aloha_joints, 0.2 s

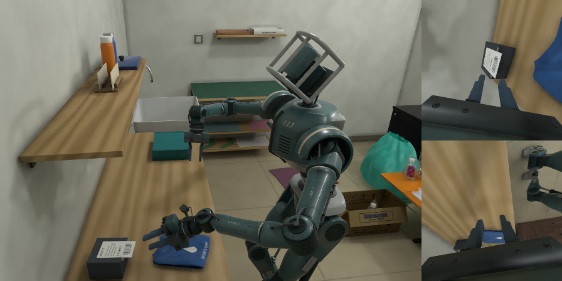R joints 67 55 -62 112 88 -83 -34, 443 -181 185, 10 34 -94, -99 7 -9, 35. L joints 57 53 -77 95 4 -35 -15, 639 256 119, 90 -12 -41, -41 6 -91, 30. Torso joints 407. Base. Camera 560 1102 866, -13 -90 -42, -99 14 0
[0.989, 0.917, -1.345, 1.656, 0.075, -0.616, -0.255, 0.27, 1.165, 0.962, -1.078, 1.963, 1.535, -1.457, -0.586, 0.32, 0.407, 0.000, 0.000, 0.000]

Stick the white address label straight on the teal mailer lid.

[0.967, 0.879, -1.329, 1.610, 0.023, -0.600, -0.232, 0.27, 1.165, 0.962, -1.078, 1.962, 1.535, -1.457, -0.586, 0.32, 0.407, 0.000, 0.000, 0.000]
